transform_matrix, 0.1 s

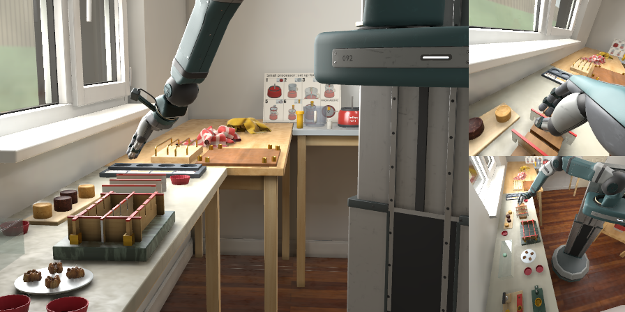R -49 -741 125, 34 -41 -85, -69 -72 7, 12, tips 15 33 124, 22 60 125, 5 60 126. Base. Camera 962 430 356, -76 -63 -16, -64 77 -1
matrix: 0.639 -0.692 0.336 -0.049 -0.563 -0.718 -0.408 -0.741 0.524 0.072 -0.849 0.125; gripper: 0.012; thumb: 0.015 0.033 0.124; index: 0.022 0.060 0.125; middle: 0.005 0.060 0.126
base: 0.000 0.000 0.000

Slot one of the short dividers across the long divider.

matrix: 0.639 -0.692 0.337 -0.049 -0.563 -0.719 -0.408 -0.742 0.525 0.071 -0.848 0.124; gripper: 0.013; index: 0.021 0.060 0.125; middle: 0.005 0.060 0.125
base: 0.045 -0.002 -0.077
